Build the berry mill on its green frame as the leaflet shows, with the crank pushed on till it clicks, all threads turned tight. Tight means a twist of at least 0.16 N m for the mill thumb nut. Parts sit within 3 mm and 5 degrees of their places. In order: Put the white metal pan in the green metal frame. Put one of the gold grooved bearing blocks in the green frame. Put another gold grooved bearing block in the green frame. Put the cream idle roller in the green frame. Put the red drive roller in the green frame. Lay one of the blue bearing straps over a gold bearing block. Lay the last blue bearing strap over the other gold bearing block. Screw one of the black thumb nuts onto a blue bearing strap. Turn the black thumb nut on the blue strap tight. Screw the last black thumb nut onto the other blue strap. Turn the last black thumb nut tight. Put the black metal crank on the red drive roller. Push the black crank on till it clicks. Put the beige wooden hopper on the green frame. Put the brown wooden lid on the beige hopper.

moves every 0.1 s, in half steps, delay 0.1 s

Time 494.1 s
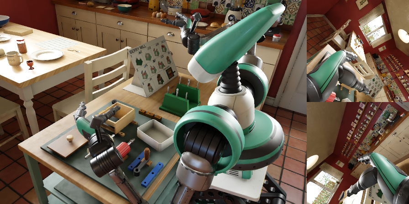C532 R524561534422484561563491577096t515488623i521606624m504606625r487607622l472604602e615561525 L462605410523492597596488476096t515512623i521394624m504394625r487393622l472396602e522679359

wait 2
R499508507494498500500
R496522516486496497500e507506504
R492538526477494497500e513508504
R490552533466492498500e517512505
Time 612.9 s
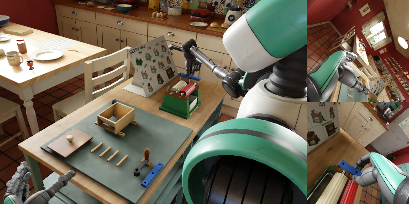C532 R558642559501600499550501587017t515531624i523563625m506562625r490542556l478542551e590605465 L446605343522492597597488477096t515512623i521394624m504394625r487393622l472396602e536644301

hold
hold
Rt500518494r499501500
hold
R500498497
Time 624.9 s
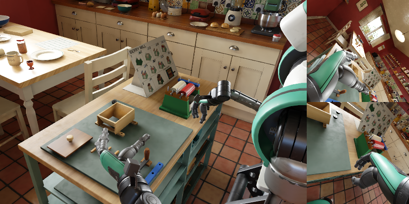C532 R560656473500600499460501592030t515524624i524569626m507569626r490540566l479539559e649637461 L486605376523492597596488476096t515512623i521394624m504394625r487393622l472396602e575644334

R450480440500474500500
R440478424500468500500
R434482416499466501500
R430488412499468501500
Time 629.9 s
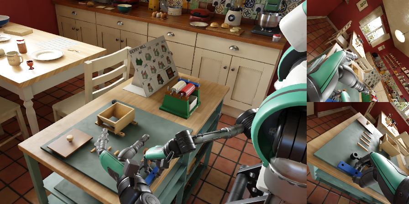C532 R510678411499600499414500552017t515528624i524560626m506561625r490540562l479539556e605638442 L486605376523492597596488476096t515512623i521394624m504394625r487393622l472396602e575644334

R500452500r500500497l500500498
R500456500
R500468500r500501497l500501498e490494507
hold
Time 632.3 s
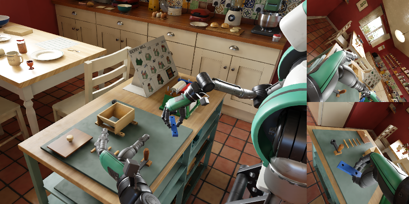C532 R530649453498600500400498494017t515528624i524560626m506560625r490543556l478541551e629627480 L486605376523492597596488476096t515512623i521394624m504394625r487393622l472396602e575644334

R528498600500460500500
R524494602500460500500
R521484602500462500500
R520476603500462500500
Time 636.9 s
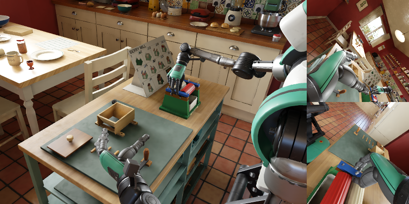C532 R539651526502600495448497415018t515528624i524561626m506561625r490543556l478541551e607598495 L486605376523492597596488476096t515512623i521394624m504394625r487393622l472396602e575644334

Rt500497500i500502500m500502500
Rt500497500i500503500m500503500
Rt500493500i500508499m500507499r500498504l500500502
Rm500506499r500499503l500499503
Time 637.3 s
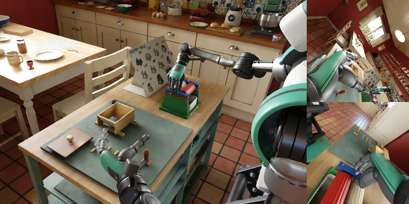C532 R539651526502600495448497415022t515526624i524563626m506563625r490543556l478541551e607598495 L486605376523492597596488476096t515512623i521394624m504394625r487393622l472396602e575644334

Rt500493500m500504500r500498507l501498506
Rt500494501i500501500r500500504
Rr500500504l500500503
Rr500500502l500500502
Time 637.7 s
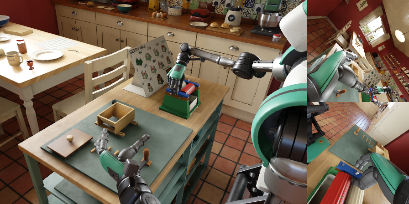C532 R539651526502600495448497415033t515522624i524570625m506569625r490541562l478539557e607598495 L486605376523492597596488476096t515512623i521394624m504394625r487393622l472396602e575644334

Rr500500502
R500500500l501499502
R501492501r500500502l501500501
R501480501r500499501l501500501
R501460499t500501500r500499501
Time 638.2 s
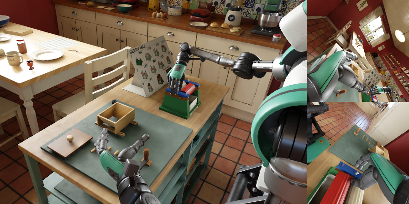C532 R539650526502600495448497415035t515519625i524569625m506569625r490541565l479539559e607598495 L486605376523492597596488476096t515512623i521394624m504394625r487393622l472396602e575644334

R501440496t500504500
R506432494t500506500e524484515
R510436493e527486515
R508452494500502500500e521492510
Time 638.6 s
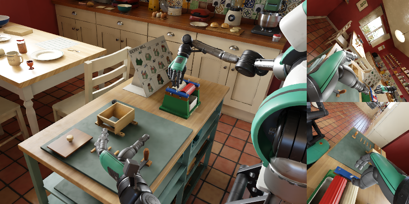C532 R540638525502600495448497415031t515523625i524569625m506569625r490540566l479539559e610596497 L486605376523492597596488476096t515512623i521394624m504394625r487393622l472396602e575644334

R500470494500506500500
R487480493500512500500
R474480492500520500500
R465474490500528500500
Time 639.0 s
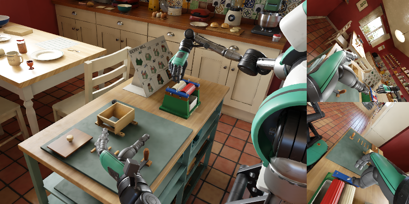C532 R539632524501600495442497418030t515524625i524569625m506569625r490540566l479539559e614595499 L486605376523492597596488476096t515512623i521394624m504394625r487393622l472396602e575644334

R457470486501532499500
R455468486501536499500
R453466485500538500500
R456466488501536501500
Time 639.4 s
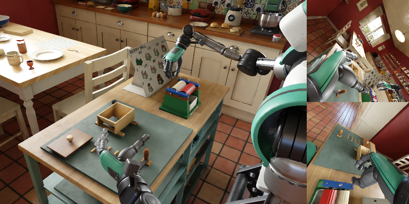C532 R530626522501600495425498434030t515524625i524569625m506569625r490540566l479539559e613596499 L486605376523492597596488476096t515512623i521394624m504394625r487393622l472396602e575644334

R460470489501532501500
R469476492500526500500
R479484493500516500500
R487490496501508499500
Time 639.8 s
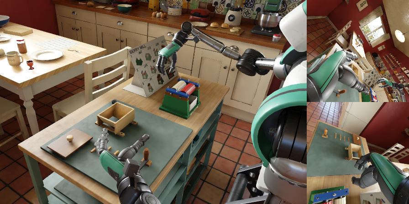C532 R522620519500600495412498452030t515524625i524569625m506569625r490540566l479539559e612595498 L486605376523492597596488476096t515512623i521394624m504394625r487393622l472396602e575644334

hold
R500500500500502500500
hold
hold
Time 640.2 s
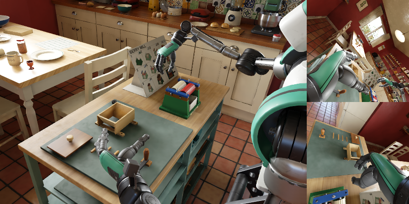C532 R521620519501600496411499454030t515524625i524569625m506569625r490540566l479539559e611595498 L486605376523492597596488476096t515512623i521394624m504394625r487393622l472396602e575644334

B503500500
B508497500
B516492500
B525488500
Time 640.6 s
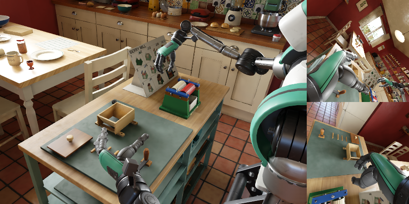C532 R520619520500600496411499454030t515524625i524569625m506569625r490540566l479539559e610595499 L485605377523491597596488476096t515512623i521394624m504394625r487393622l472396602e574644335

B532485501
B536483501
B538482501
B539482500
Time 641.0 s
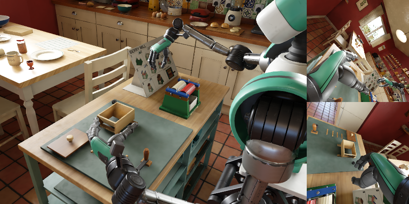C532 R510620535501600496411499454030t515524625i524569625m506569625r490540566l479539559e601595514 L475605392523492597596488476096t515512623i521394624m504394625r487393622l472396602e564644350

B537483500
B532484500
B526487500
B518491500
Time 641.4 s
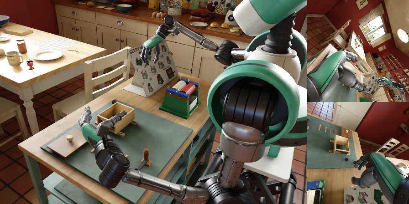C532 R502620548501600496411499454030t515524625i524569625m506569625r490540566l479539559e592595527 L466605405523492597596488476096t515512623i521394624m504394625r487393622l472396602e556644363

B510496500
hold
hold
hold
